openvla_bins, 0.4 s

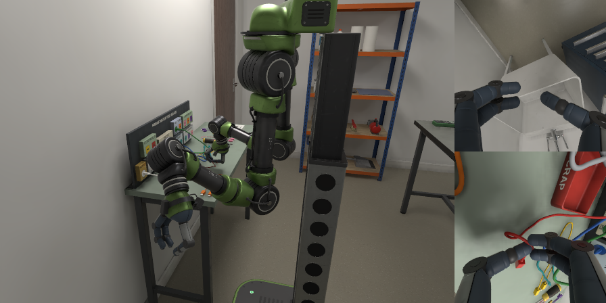R -85 55 1596, -44 68 59, -85 -52 -5, 0, tips 0 -6 130, 12 5 131, -12 6 131. L -137 243 715, -16 98 13, 69 20 -69, 27, tips 0 22 129, 12 -21 131, -12 -21 130. Base. Camera 1544, 0 -93 -37

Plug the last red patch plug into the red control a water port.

129 128 128 124 137 137 0 128 128 128 128 128 128 128 128 128 128 128 128 128 128 128 54 128 128 128 128 128 128 128 128 128 128 128 128
